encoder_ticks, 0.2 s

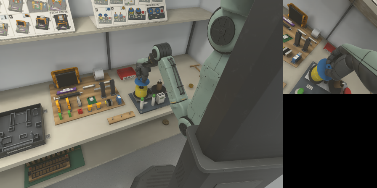R joints -24 -4 136 -3 -95 3, 457 176 153, 1 0 -100, 94 34 0, 15, tips 20 39 148, 31 75 149, 8 73 149, -13 52 68. Torso joints 627. Base. Camera -332 297 747, 74 -11 -67, -10 -99 6
1780,2005,3590,2019,972,2080,15,20,39,148,31,75,149,8,73,149,-13,52,68,627,0,0,2048

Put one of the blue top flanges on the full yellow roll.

1778,1998,3585,2020,981,2083,1,19,50,145,30,71,148,8,66,147,-13,52,68,628,0,0,2048
